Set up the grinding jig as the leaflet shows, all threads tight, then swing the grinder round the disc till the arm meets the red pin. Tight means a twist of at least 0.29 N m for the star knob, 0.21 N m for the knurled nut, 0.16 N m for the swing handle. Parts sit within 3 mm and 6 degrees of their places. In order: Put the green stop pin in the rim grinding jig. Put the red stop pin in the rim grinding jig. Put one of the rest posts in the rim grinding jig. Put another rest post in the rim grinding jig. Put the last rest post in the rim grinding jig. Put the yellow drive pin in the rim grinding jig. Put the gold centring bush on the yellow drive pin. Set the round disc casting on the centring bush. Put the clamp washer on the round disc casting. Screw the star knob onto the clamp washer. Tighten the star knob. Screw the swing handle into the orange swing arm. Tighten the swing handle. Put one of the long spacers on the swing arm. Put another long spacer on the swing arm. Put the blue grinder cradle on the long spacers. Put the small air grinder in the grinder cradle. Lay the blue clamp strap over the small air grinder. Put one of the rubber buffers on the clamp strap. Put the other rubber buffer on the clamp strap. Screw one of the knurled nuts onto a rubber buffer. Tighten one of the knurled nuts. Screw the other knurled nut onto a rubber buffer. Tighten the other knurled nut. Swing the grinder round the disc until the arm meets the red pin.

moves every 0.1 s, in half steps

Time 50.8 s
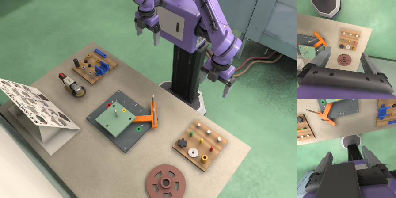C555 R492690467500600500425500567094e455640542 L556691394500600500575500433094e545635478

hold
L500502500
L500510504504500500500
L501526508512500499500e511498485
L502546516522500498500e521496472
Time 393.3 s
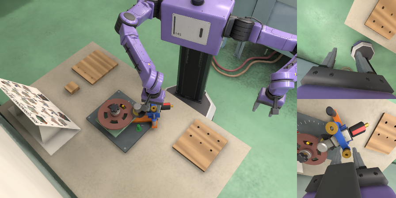C555 R497740402500600500597500477039e468681481 L618738395500600500409500543059e671702456

R500498502500356500500
R500498500500356498500
R500500500500358498500
R500500500500358498500
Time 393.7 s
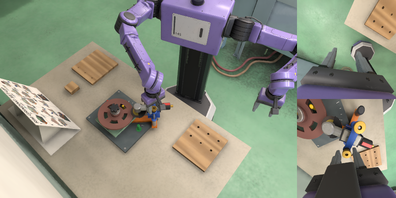C555 R497740403500600500576500565039e468680481 L618738395500600500409500543059e671702456

R500500500500358500500
R500500500500358500500
R500500500500358500500
R500500500500358500500
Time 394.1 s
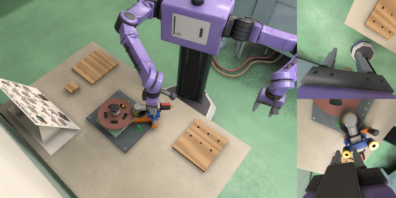C555 R497740403500600500513500599039e468680481 L618738395500600500409500543059e671702456

R500500500500358500500
R500500500500358500500
R500500502500358500500
R500500502500364500500
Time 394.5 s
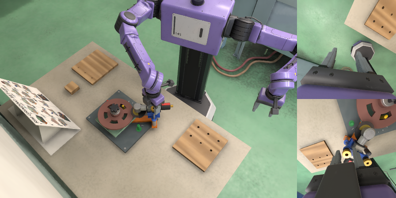C555 R497740402500600500428500570039e468680481 L618738395500600500409500543059e671702456

R500500502500404500500
R498500500500448500500
hold
hold
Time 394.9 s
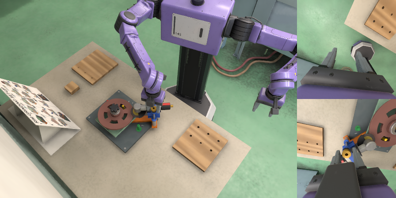C555 R497740403500600500406500533039e468680481 L618738395500600500409500543059e671702456

R500500500
R500500500500508500462
R500500500500546500500
R500500500500592500500
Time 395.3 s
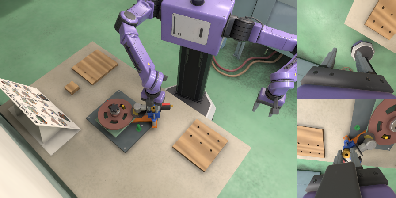C555 R497740402500600500411500545027e468680481 L618738395500600500409500543059e671702456

R500500500500626500500
R500500500500640500500
R500500500500642500500
R500500500500642500500
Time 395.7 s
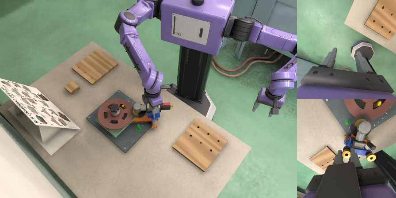C555 R497740402500600500470500595027e468680481 L618738395500600500409500543059e671702456

R500500500500642500500
R500500500500642500500e502496500
R500500500500642500500
R500500500500642500500
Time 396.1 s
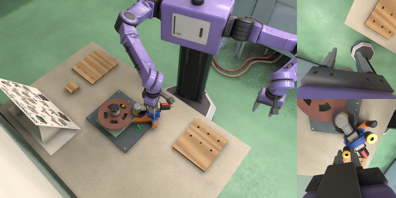C555 R497740403500600500541500591027e468680481 L618738395500600500409500543059e671702456

R500500500500642500500
R500500500500644500500
R500500500500644500500
R500500500500644500500
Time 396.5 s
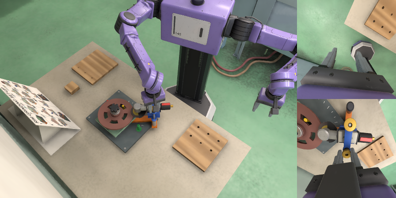C555 R497740403500600500598500521027e468680481 L618738395500600500409500543059e671702456

R500500500500642500500
R500500500500642500500
R500500500500642500500
R500500500500642500500
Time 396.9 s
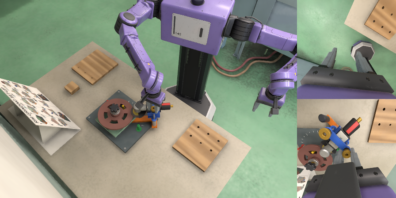C555 R497741403500600500581500442027e467681481 L618738395500600500409500543059e671702456

R500500500500642500500
R500500500500642500500
R500500500500642500500
R500500500500642500500
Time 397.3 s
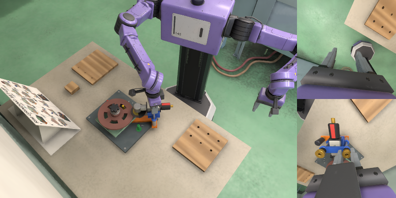C555 R497741402500600500512500401027e467681481 L618738395500600500409500543059e671702456

R500500500500644500500
R500500500500644500500
R500500500500644500500
R500500500500642500500e500498502
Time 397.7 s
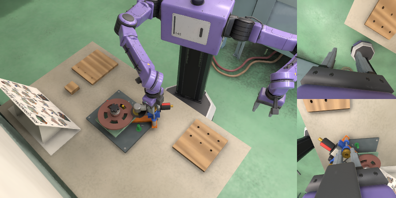C555 R497741402500600500434500425027e467682481 L618738395500600500409500543059e671702456

R500500500500642500500
R500500500500634500500
R500500500500596500500
R500500500500552500500
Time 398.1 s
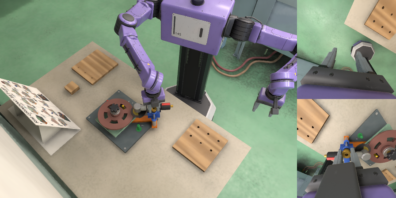C555 R497741402500600500401500485027e467682481 L618738395500600500409500543059e671702456

hold
hold
hold
R500500502500454500512
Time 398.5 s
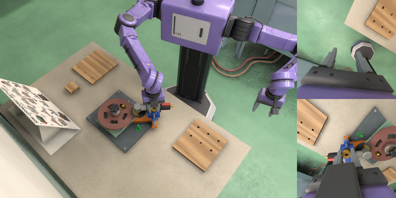C555 R497741402500600500401500489027e467682481 L618738395500600500409500543059e671702456

R500500502500408500500
R500500500500370500500
R498500500500360500500
R498500500500358500500
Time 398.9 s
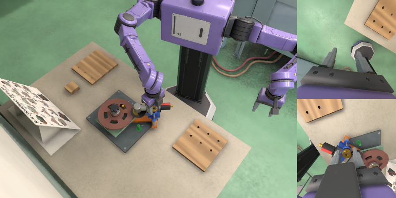C555 R497741402500600500433500426039e467682481 L618738395500600500409500543059e671702456

R498500500500358500500
R500500500500358500500
R500500500500358500500
R500498500500356500500
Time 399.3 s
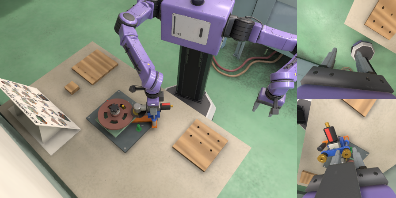C555 R497741402500600500499500400039e467681481 L618738395500600500409500543059e671702456

R500498500500356500500
R500498500500358500500
R500500502500358500500
R500500500500358500500
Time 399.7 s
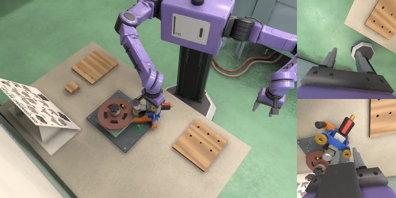C555 R497741403500600500580500440039e468681481 L618738395500600500409500543059e671702456

R500500500500358500500
R500500500500358500500
R500500500500358500500
R500500500500358498500
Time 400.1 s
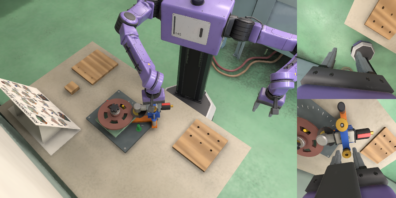C555 R497741403499600500598500519039e468680481 L618738395500600500409500543059e671702456

R500500500500358498500
R500500500500358498500
R498500500500358500500
R498498500500358500500
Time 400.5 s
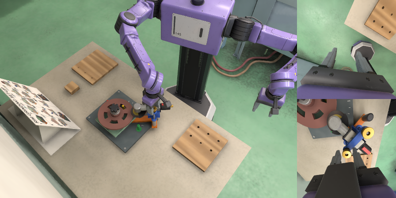C555 R497741402500600500552500585039e468680481 L618738395500600500409500543059e671702456

R500500502500358500500
R500500502500358500500
R500500502500358500500
R500500500500358500500
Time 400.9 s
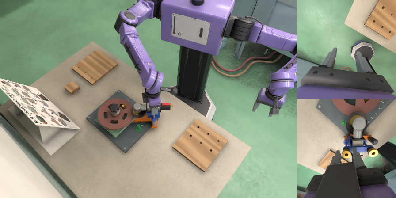C555 R497741403500600500472500596039e468680481 L618738395500600500409500543059e671702456

R500500500500358500500
R500500500500358500500
R500500500500364500500
R498500500500404500500
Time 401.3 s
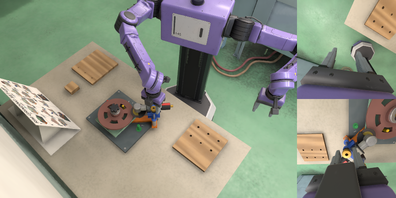C555 R497741403500600500411500546039e468679481 L618738395500600500409500543059e671702456

R498500500500448500500
hold
hold
hold
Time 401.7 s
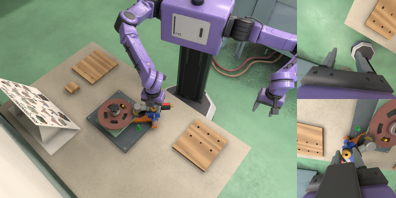C555 R497741403500600500406500533039e468679481 L618738395500600500409500543059e671702456

R500500500500546500462
R500500500500594500500
R500500500500630500500
R500500500500642500500
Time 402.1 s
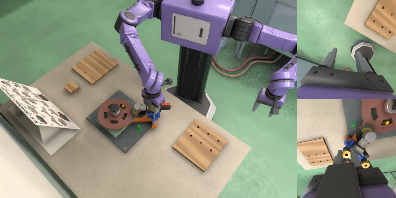C555 R497741402500600500427500568027e468680481 L618738395500600500409500543059e671702456

R500500500500642500500
R500500500500644500500
R500500500500642500500
R500500500500642500500
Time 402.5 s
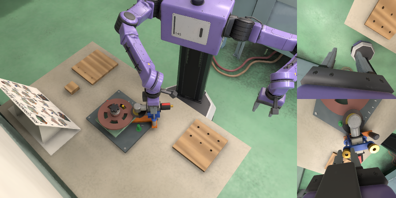C555 R497741402500600500511500599027e468680481 L618738395500600500409500543059e671702456

R500500500500642500500
R500500500500644500500
R500500500500644500500e502496502
R500500500500644500500
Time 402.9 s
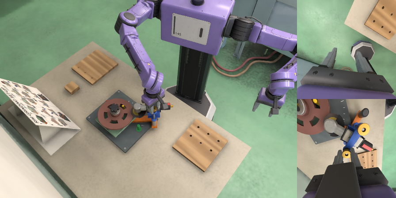C555 R497741402500600500581500559027e468680481 L618738395500600500409500543059e671702456

R500500500500642500500
R500500500500644500500
R500500500500644500500
R500500502500644500500
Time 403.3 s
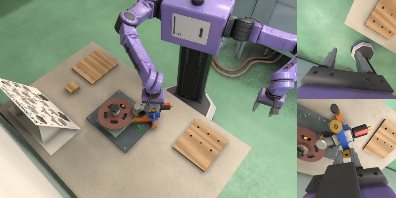C555 R497741402500600500598500480027e468680481 L618738395500600500409500543059e671702456

R500500502500644500500
R500500502500644500500
R500500500500646500500
R500500500500646500500
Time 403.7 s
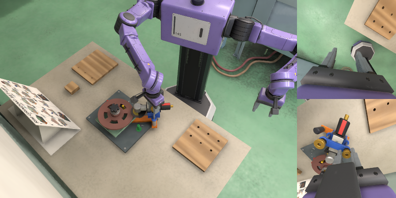C555 R497741403500600500551500414027e467681481 L618738395500600500409500543059e671702456

R498500500500644500500
R498500500500644500500
R498500500500644500500
R500500502500644500500
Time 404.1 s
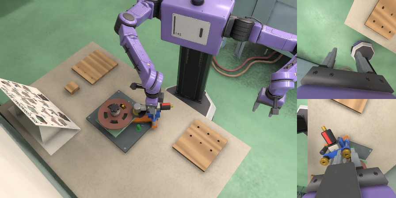C555 R497741402500600500471500404028e467681481 L618738395500600500409500543059e671702456

R500500502500644500500
R500500500500644500500
R500500502500644500500
R500500500500638500500
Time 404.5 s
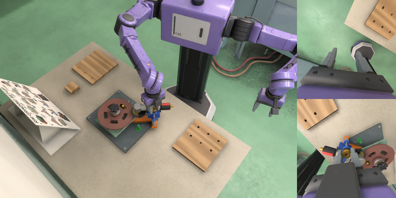C555 R497741403500600500410500457028e467682481 L618738395500600500409500543059e671702456

R500500500500598500500
R500500500500554500500
hold
hold
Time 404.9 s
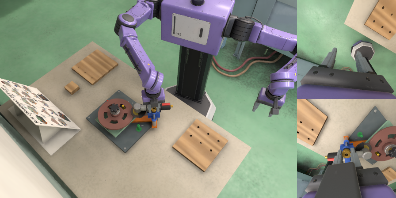C555 R497741403500600500401500488027e467683481 L618738395500600500409500543059e671702456

hold
R500500500500454500511
R500500500500408500500
R500500500500370500500
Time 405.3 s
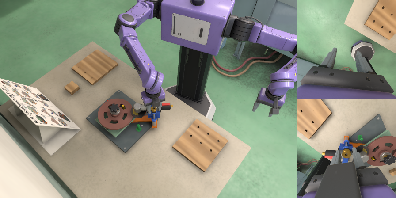C555 R497741403500600500409500459038e467682481 L618738395500600500409500543059e671702456

R500498500500360500500
R500498500500358500500
R500500500500358500500
R500500500500358500500
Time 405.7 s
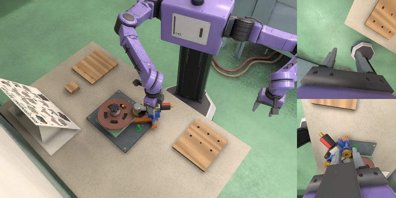C555 R497741402500600500468500405038e467682481 L618738395500600500409500543059e671702456

R498500502500358500500
R498500502500358500500
R500500502500366500500
R500500500500404500500
